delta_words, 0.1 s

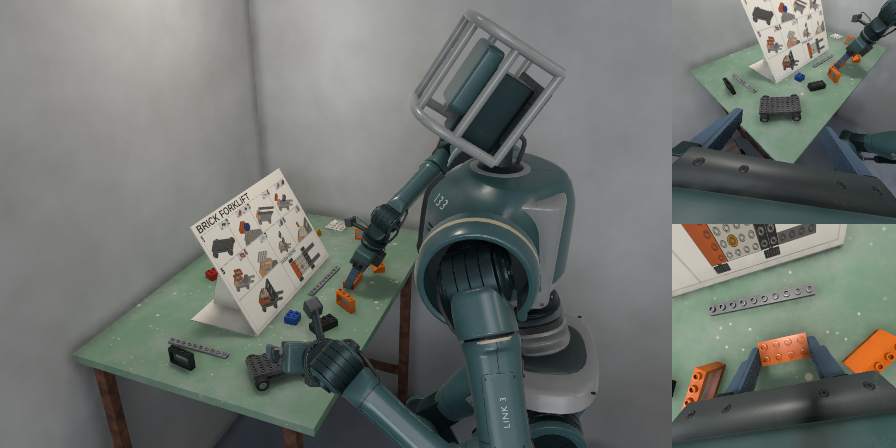R 30 781 1316, -39 91 18, 42 0 91, 63. L -75 631 810, -30 49 82, 95 20 23, 110. Base. Camera 802, -1 43 90, 100 3 0

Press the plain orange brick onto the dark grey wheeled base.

R right 0 close 10 L right 0 B500500500
